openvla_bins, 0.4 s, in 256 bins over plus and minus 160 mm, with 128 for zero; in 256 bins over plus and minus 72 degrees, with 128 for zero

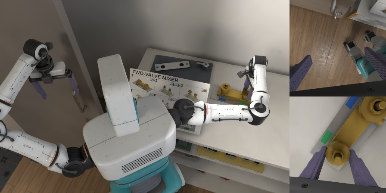R 575 -17 1520, 8 58 81, -9 -81 58, 53. L -354 -13 1142, 8 57 82, 99 -12 -1, 128. Base. Camera 1337, -8 -58 -81

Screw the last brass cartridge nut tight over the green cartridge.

129 128 128 135 181 203 86 128 128 128 128 128 128 255 128 128 128
